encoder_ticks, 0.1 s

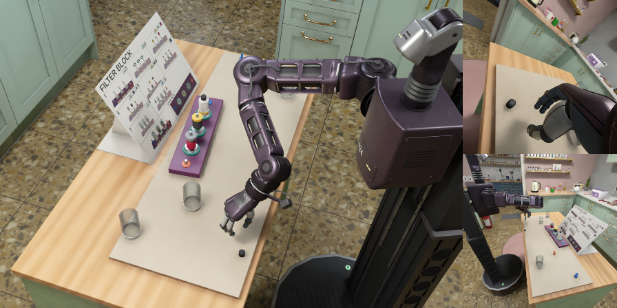R joints 82 24 -113 121 -148 72 -86, 409 11 65, 0 -1 -100, 94 34 0, 28, tips 13 19 104, 20 59 105, 5 60 105, -8 34 56, -18 33 50. Torso joints 686. Base. Camera 562 749 1168, -11 -67 -74, -99 13 4
2985,2322,767,3427,366,2863,1067,28,13,19,104,20,59,105,5,60,105,-8,34,56,-18,33,50,686,0,0,2048

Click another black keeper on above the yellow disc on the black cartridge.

3003,2239,736,3382,375,2843,1103,28,13,19,104,20,59,105,5,61,106,-8,34,55,-18,33,50,686,0,0,2048
